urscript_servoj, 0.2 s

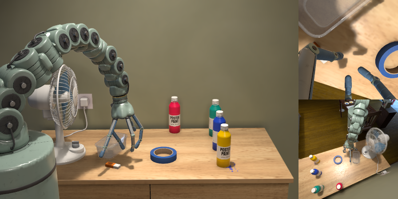R joints 71 20 -15 16 8 17 86, 311 -464 892, -10 -11 -99, -70 -70 15, 43, tips 0 -27 191, 137 -45 166, 16 22 191, -17 23 191, -135 -44 169. Torso joints 219. Camera -1261 -58 1654, 90 -29 -32, -31 -95 -2
servoj([1.2433, 0.3540, -0.2699, 0.2861, 0.1374, 0.2927, 1.5027])
rq_move(195)
set_thumb([0.000, -0.027, 0.191])
set_index([0.137, -0.045, 0.166])
set_middle([0.016, 0.022, 0.191])
set_ring([-0.017, 0.023, 0.191])
set_little([-0.135, -0.044, 0.169])
set_torso([0.219])

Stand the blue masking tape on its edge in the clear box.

servoj([1.2908, 0.4175, -0.2955, 0.1890, -0.1011, 0.3662, 1.6735])
rq_move(201)
set_thumb([0.000, -0.022, 0.190])
set_index([0.137, -0.045, 0.167])
set_middle([0.014, 0.019, 0.190])
set_ring([-0.015, 0.020, 0.190])
set_little([-0.138, -0.045, 0.166])
